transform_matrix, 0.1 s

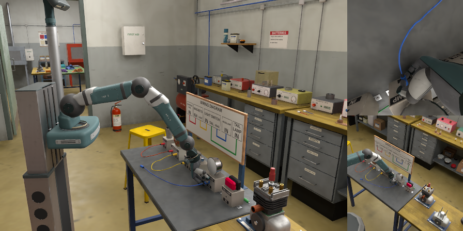R 717 -72 810, 72 -43 -55, -28 54 -80, 2, tips 20 34 106, 18 57 107, 7 45 63. Base. Camera 479 -1338 1521, 5 96 -27, 100 -5 0
matrix: -0.638 -0.283 0.717 0.717 -0.725 0.536 -0.433 -0.072 -0.262 -0.796 -0.547 0.810; gripper: 0.002; thumb: 0.020 0.034 0.106; index: 0.018 0.057 0.107; middle: 0.007 0.045 0.063
base: 0.000 0.000 0.000

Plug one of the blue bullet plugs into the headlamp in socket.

matrix: -0.637 -0.278 0.719 0.724 -0.724 0.536 -0.435 -0.071 -0.264 -0.797 -0.543 0.813; gripper: 0.000; thumb: 0.020 0.053 0.095; index: 0.023 0.040 0.095; middle: 0.007 0.046 0.062
base: 0.000 0.000 -0.001
